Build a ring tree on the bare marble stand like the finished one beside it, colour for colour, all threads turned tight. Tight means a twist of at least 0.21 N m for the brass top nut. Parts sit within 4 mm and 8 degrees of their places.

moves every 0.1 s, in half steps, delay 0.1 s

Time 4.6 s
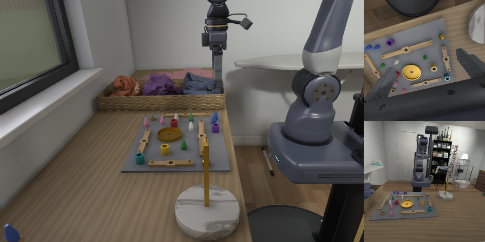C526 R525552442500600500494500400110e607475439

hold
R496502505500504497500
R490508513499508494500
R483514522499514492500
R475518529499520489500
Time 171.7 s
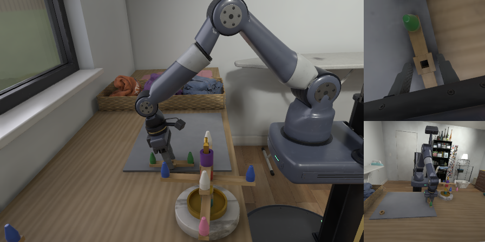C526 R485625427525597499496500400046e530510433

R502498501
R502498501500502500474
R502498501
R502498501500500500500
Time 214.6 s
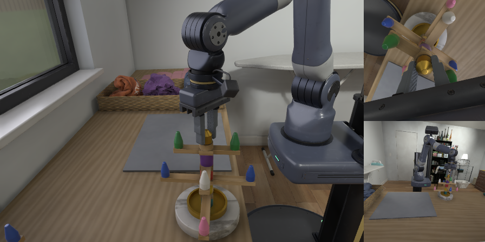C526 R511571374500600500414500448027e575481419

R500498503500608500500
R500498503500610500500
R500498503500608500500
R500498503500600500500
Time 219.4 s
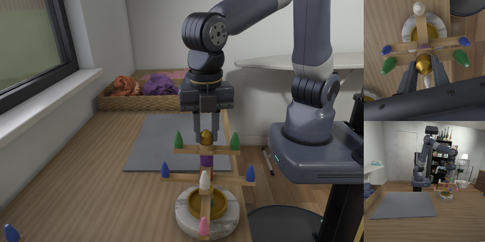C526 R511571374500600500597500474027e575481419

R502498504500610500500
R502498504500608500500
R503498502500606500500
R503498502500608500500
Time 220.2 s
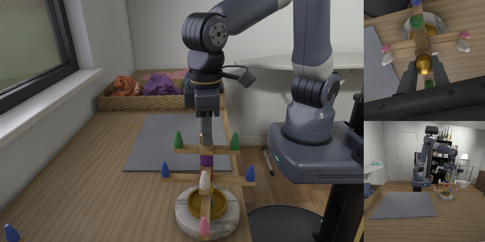C526 R511571374500600500479500402027e575481419

R502498501500608500500
R502498501500608500500
R502498501500608500500
R502498501500608500500
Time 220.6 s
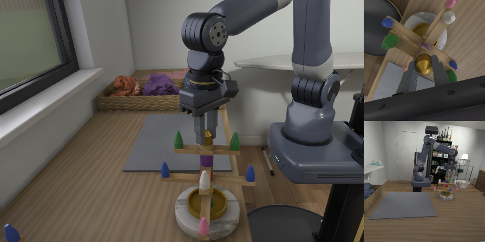C526 R511571374500600500414500448027e575481419

R502498501500608500500
R502498501499608502500
R502498501499608502500
R502498501500602500500
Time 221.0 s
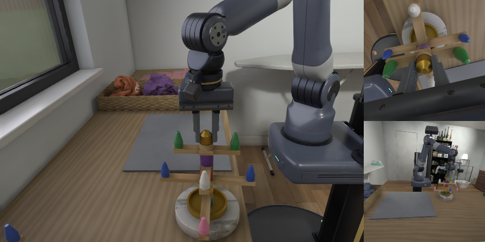C526 R511571374500600500404500527027e575481419

R502498501500562500500
R502498501500522500500
hold
hold
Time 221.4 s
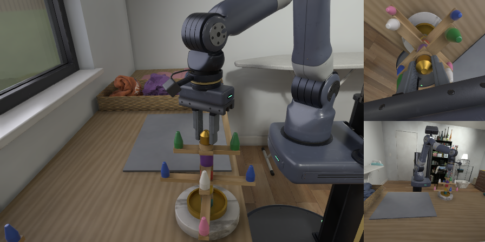C526 R511571374500600500421500561027e575481419

R502498501500454500510
R502498501500408500508
R502498501500392500500
R500498503500392500500
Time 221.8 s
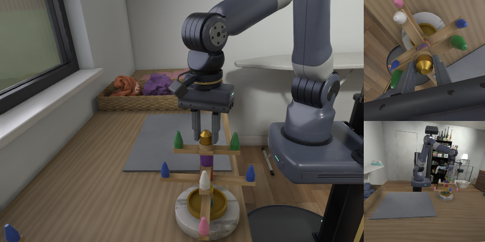C526 R511571374500600500402500522035e575481419

R500498503500392500500
R500500503500392500500
R502500504500392500500
R502498504500392500500
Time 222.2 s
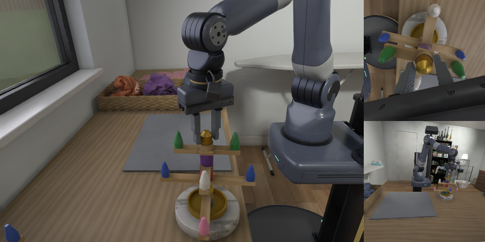C526 R511571374500600500417500444035e575481419

R502498501498392499500
R502500501498392499500
R500500503500390500500
R500498503500392500500
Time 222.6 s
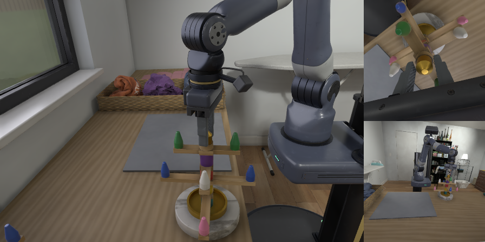C526 R511571374500600500483500401035e575481419

R502498501500392500500
R502498501500392500500
R500498503499392502500
R500498503499392502500
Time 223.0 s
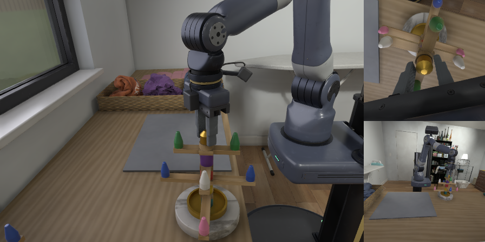C526 R511571374500600500560500420035e575481419

R500500503500392500500
R502500501500392500500
R502498501500392500500
R502498501500392500500
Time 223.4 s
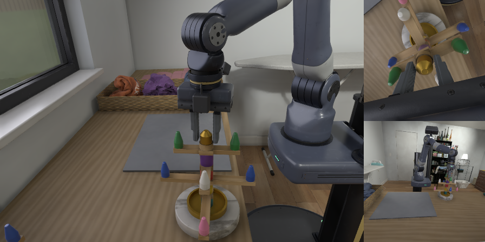C526 R511571374500600500599500488035e575481419

R500498503500392500500
R500498503500394500500
R500498503499392502500
R502500501499392502500
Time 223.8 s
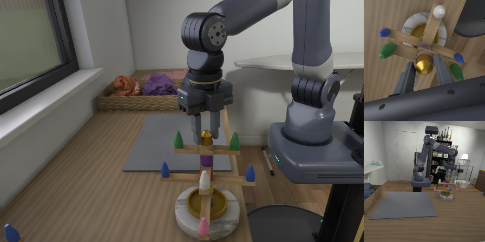C526 R511571374500600500577500564035e575481419

R502500501500390500500
R502498501500392500500
R500498503500392500500
R500498503499408502481
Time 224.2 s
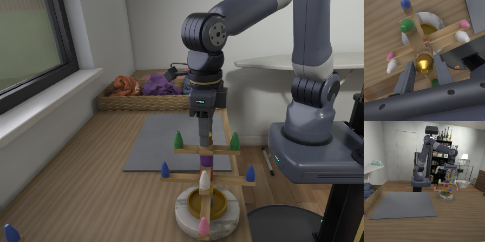C526 R511571374500600500505500600035e575481419

R502500501499484502500
R503500502500562500500
R502500504500600500500
R502500504500606500500
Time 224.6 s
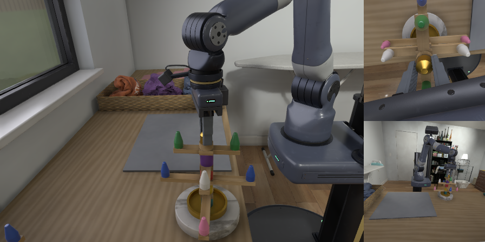C526 R511571374500600499520501598027e575481420

R502500504500608500500
R503500502500608500500
R502498501500606500500
R502498501500606500500
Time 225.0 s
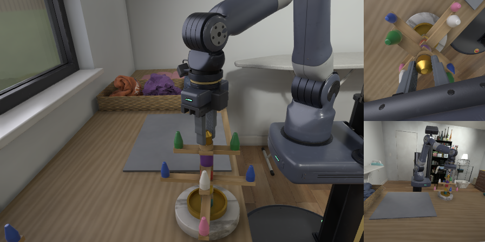C526 R511571374499600500578501562027e575481419

R502498501498608499500
R502498501498608499500
R500498503500606500500
R500498503500606500500
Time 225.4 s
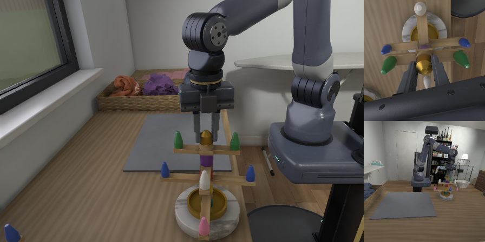C526 R511571374500600500599500487027e575481419

R502498501498606499500
R502498501498606499500
R502498501498608499500
R502498501498606499500
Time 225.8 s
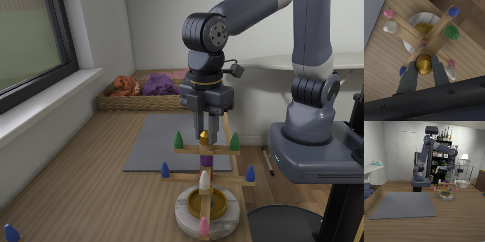C526 R511571374500600500559500420027e575481419

R500498503498606499500
R500498503500600500500
R500498503500562500500
R500498503499524502500
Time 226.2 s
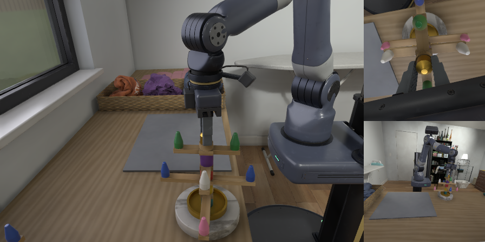C526 R511571374500600500491500400027e575481419

hold
hold
R500498503498540499500
R500498503498578499500
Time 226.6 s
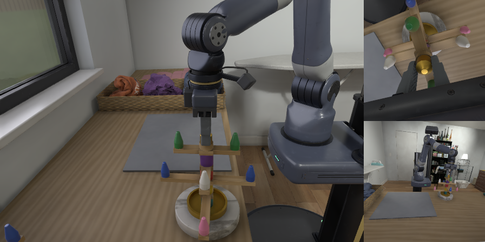C526 R511571374500600500475500403027e575481419

R500498503500592500500
R500498503500592500500
R500498503500594500500
R500498503500596500500
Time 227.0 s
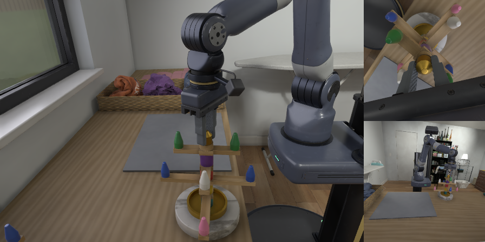C526 R511571374500600500426500433027e575481419

R500498503500596500500
R500498503500596500500
R500498503500596500500
R502498501500596500500
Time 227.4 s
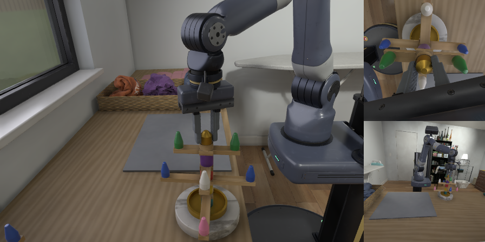C526 R511571374500600500400500505028e575481419

R502498501500594500500
R500498500500588500500
R500498500500556500500
hold
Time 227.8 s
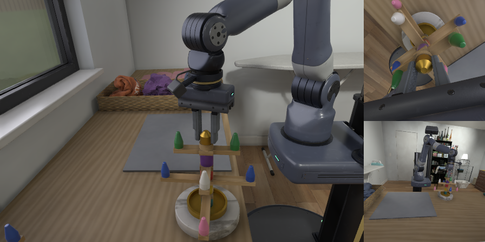C526 R511571374500600500419500558027e575481419

hold
hold
R500498503500502500535
hold
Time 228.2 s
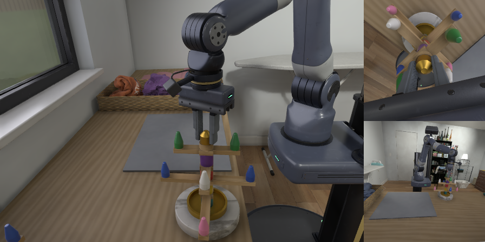C526 R511571374500600500420500559027e575481419

hold
R502500501
hold
hold
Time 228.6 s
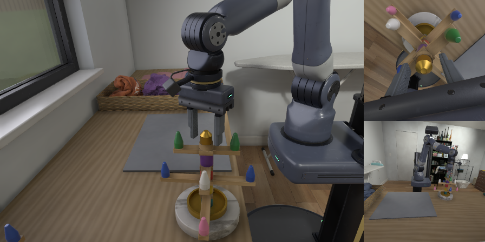C526 R511571374500600500420500560062e575481419

R502490501
R502476501
R502456504
R502440504
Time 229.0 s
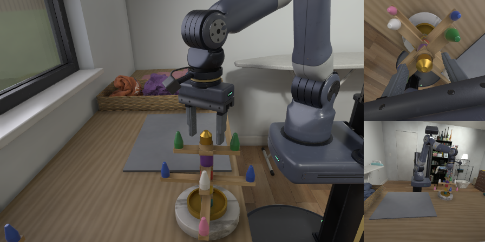C526 R511568374500600500420500560062e576480420

R500430503
R502430501
R502440501
R502456501
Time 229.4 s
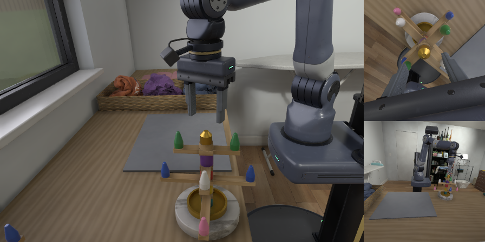C526 R511553374500600500420500560062e579479422

R500474503
R500488503
hold
hold
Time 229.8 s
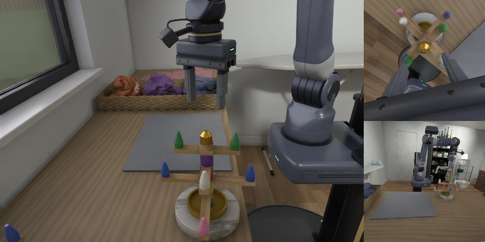C526 R511548374500600500420500560062e579479423

hold
hold
hold
hold
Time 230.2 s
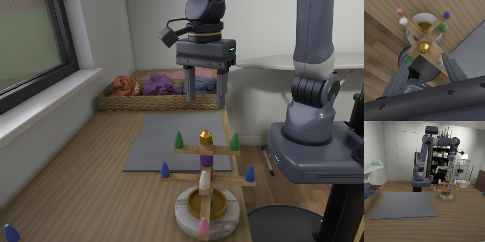C526 R511548374500600500420500560062e579479423

hold
hold
hold
hold
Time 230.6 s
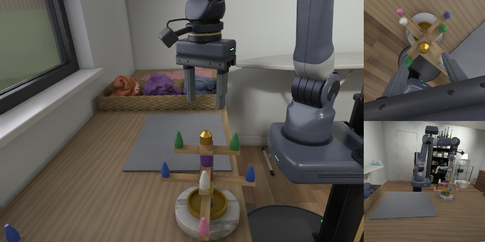C526 R511548374500600500420500560062e579479423

done
